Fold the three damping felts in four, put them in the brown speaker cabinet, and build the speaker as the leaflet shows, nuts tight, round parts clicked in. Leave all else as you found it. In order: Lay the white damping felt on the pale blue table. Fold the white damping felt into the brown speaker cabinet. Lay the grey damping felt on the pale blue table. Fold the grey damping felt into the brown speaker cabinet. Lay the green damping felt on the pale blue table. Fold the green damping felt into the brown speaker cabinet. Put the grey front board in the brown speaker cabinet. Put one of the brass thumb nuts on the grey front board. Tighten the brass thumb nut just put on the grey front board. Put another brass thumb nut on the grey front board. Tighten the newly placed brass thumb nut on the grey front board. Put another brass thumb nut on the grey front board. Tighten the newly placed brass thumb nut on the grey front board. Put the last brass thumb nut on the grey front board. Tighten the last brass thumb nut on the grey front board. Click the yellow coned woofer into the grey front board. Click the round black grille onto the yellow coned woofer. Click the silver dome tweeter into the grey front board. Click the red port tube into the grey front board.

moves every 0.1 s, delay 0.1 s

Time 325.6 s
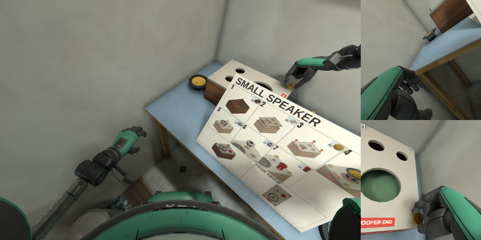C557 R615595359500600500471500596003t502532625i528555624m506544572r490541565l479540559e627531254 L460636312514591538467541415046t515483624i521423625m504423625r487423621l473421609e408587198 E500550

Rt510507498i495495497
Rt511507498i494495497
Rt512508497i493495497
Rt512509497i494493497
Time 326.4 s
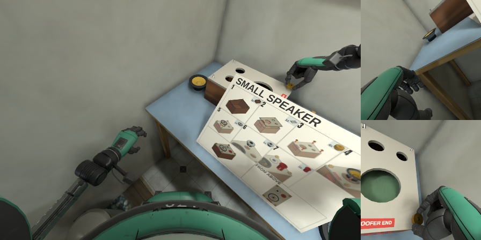C557 R615595359500600500471500596011t515527625i517561625m506544572r490541565l479540559e627531254 L460636312514591538467541415046t515483624i521423625m504423625r487423621l473421609e408587198 E500550

Rt502495500i499506500
Rt499496500i500504500
Rt492499500i507502500
Rt486503500i513497500
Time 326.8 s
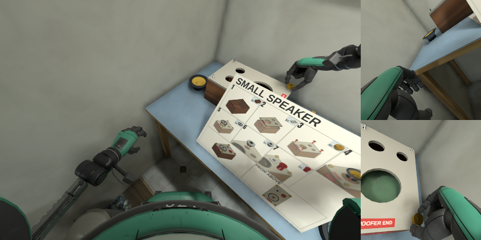C557 R615595359500600500471500596018t517523625i515567625m506544572r490541565l479540559e627531254 L460636312514591538467541415046t515483624i521423625m504423625r487423621l473421609e408587198 E500550

Rt484507500i515493500
Rt490508499i509492499
Rt499509500i502491499
Rt506511499i495489497
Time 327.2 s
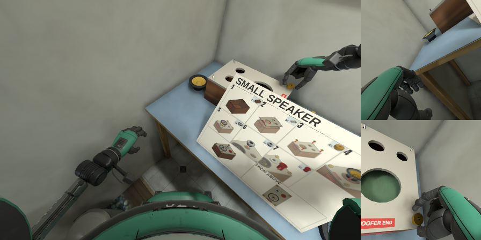C557 R615595359500600500471500596010t499528625i531561625m506544572r490541565l479540559e627531254 L460636312514591538467541415046t515483624i521423625m504423625r487423621l473421609e408587198 E500550

Rt509511499i493489497
Rt510507499i495494498
hold
Rt510506499i495495498
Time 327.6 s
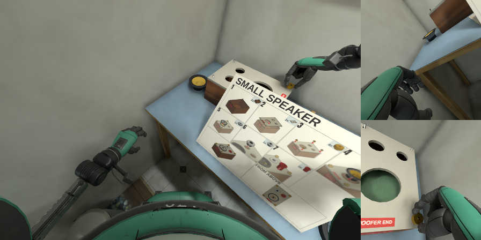C557 R615595359500600500471500596002t502533624i528555625m506544572r490541565l479540559e627531254 L460636312514591538467541415046t515483624i521423625m504423625r487423621l473421609e408587198 E500550

Rt511507498i494495497
Rt512507498i494495497
Rt512508498i494494497
Rt511510497i494492497
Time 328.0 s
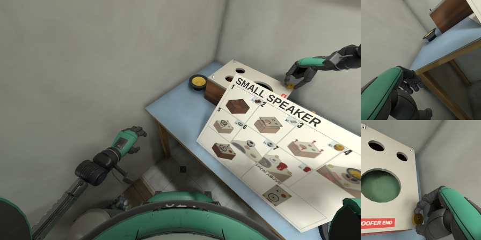C557 R615595359500600500471500596008t507529624i523559625m506544572r490541565l479540559e627531254 L460636312514591538467541415046t515483624i521423625m504423625r487423621l473421609e408587198 E500550

Rt510511497
Rt508511497
Rt504498500i499502500
Rt503495500i499505500
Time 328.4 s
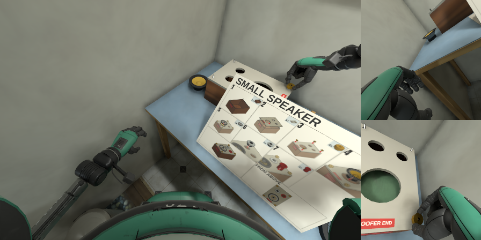C557 R615595359500600500471500596011t515528625i516562625m506544572r490541565l479540559e627531254 L460636312514591538467541415046t515483624i521423625m504423625r487423621l473421609e408587198 E500550

Rt501495500i499505500
Rt495497500i504503500
Rt488501500i511499500
Rt484506500i515495500
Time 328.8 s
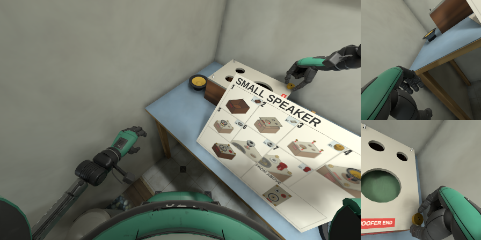C557 R615595359500600500471500596018t516523625i516567625m506544572r490541565l479540559e627531254 L460636312514591538467541415046t515483624i521423625m504423625r487423621l473421609e408587198 E500550

Rt486508500i512493500
Rt495509499i504492499
Rt504510499i497490498
Rt509511499i493488497
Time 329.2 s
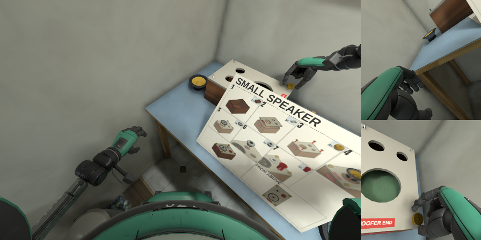C557 R615595359500600500471500596007t499530625i532560625m506544572r490541565l479540559e627531254 L460636312514591538467541415046t515483624i521423625m504423625r487423621l473421609e408587198 E500550

Rt510507500i494492498
R498500499
Rt510506499i495494497
Rt511506498i495494497
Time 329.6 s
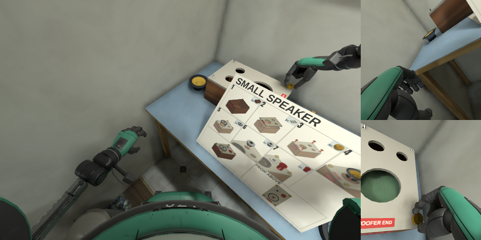C557 R615594359500600500471500596003t502532625i527556625m506544572r490541565l479540559e627531254 L460636312514591538467541415046t515483624i521423625m504423625r487423621l473421609e408587198 E500550

Rt512507498i494494497
Rt512508498i494494497
Rt512509497i494493496
Rt512510497i495491497
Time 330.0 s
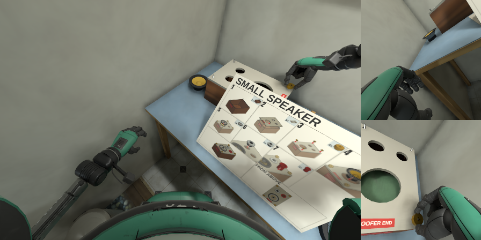C557 R615595359500600500471500596009t507529625i522560625m506544572r490541565l479540559e627531254 L460636312514591538467541415046t515483624i521423625m504423625r487423621l473421609e408587198 E500550

Rt510511497i497490497
Rt505500500i498501500
Rt502497500i499504500
Rt500495500i499505500
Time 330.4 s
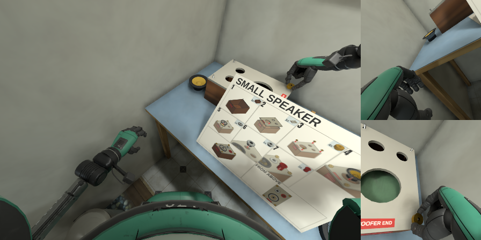C557 R615595359500600500471500596011t517527625i515563625m506544572r490541565l479540559e627531254 L460636312514591538467541415046t515483624i521423625m504423625r487423621l473421609e408587198 E500550

Rt497496500i502504500
Rt490499500i508501500
Rt485504500i514496500
Rt484507500i514493500
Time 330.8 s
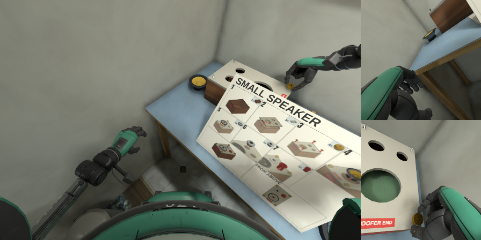C557 R615595359500600500471500596018t513523625i518567625m506544572r490541565l479540559e627531254 L460636312514591538467541415046t515483624i521423625m504423625r487423621l473421609e408587198 E500550

Rt492508499i508492499
Rt501510499i500491498
Rt507511499i494489497
Rt509511499i493489497
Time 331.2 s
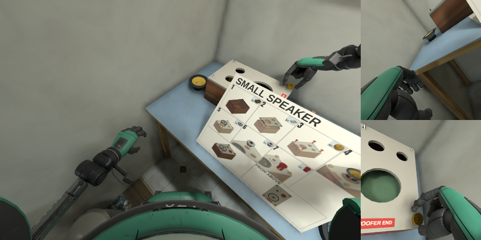C557 R615595359500600500471500596005t500531624i531558625m506544572r490541565l479540559e627531254 L460636312514591538467541415046t515483624i521423625m504423625r487423621l473421609e408587198 E500550

R498500499t509507500i495494499
Rt510507499
Rt510507499i495495498
Rt511507498i494495497
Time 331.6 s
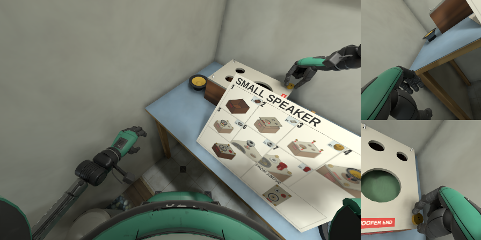C557 R615594359500600500471500596004t503531625i527556625m506544572r490541565l479540559e627531254 L460636312514591538467541415046t515483624i521423625m504423625r487423621l473421609e408587198 E500550

Rt512508497i494494496
Rt512510497i494493497
Rt511511497i495492497
Rt510512497i496491497
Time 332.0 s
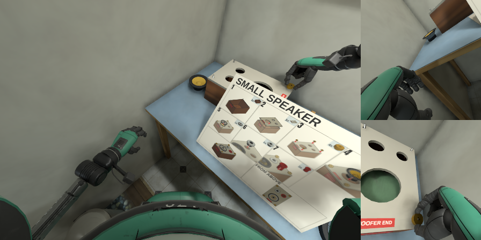C557 R615595359500600500471500596010t510528624i521560625m506544572r490541565l479540559e627531254 L460636312514591538467541415046t515483624i521423625m504423625r487423621l473421609e408587198 E500550

hold
Rt503498500i498503500
Rt501495500i499506500
Rt500495500
